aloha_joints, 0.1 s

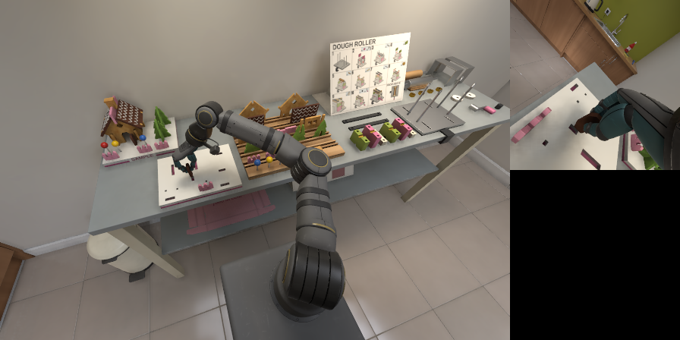R joints 33 89 105 88 -69 74 -35, 486 217 933, 0 1 -100, 1 100 1, 3, tips 13 31 104, 17 47 105, 4 46 105. Torso joints 506. Base. Head -18 52. Camera 12 136 1472, 59 -19 -79, -31 -95 0
[0.582, 1.562, 1.834, 1.532, -1.200, 1.294, -0.618, 0.04, 0.013, 0.031, 0.104, 0.017, 0.047, 0.105, 0.004, 0.046, 0.105, 0.506, 0.000, 0.000, 0.000, -0.314, 0.907]

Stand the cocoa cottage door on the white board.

[0.594, 1.574, 1.834, 1.546, -1.203, 1.278, -0.623, 0.00, 0.013, 0.043, 0.100, 0.017, 0.040, 0.102, 0.004, 0.041, 0.102, 0.506, 0.000, 0.000, 0.000, -0.313, 0.907]
